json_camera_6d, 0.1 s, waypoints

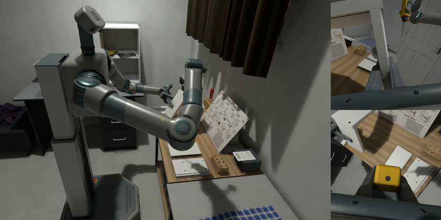R 125 -39 1128, 0 60 80, 54 68 -50, 42. L 59 -23 1505, 26 51 -82, -81 -35 -48, 16. Base. Camera 909, 4 -87 -50
{"right": {"position": [0.125, -0.039, 1.128], "rotation": [0.843, -0.430, 0.323, 0.538, 0.679, -0.500], "gripper": 0.042}, "left": {"position": [0.059, -0.023, 1.505], "rotation": [0.533, -0.783, -0.321, -0.806, -0.354, -0.475], "gripper": 0.016}, "base": [0.000, 0.000, 0.000]}

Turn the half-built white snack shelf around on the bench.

{"right": {"position": [0.144, 0.014, 1.035], "rotation": [0.931, -0.272, 0.245, 0.362, 0.782, -0.507], "gripper": 0.032}, "left": {"position": [0.076, -0.076, 1.476], "rotation": [0.902, -0.431, -0.021, -0.368, -0.743, -0.560], "gripper": 0.000}, "base": [0.000, -0.001, 0.000]}
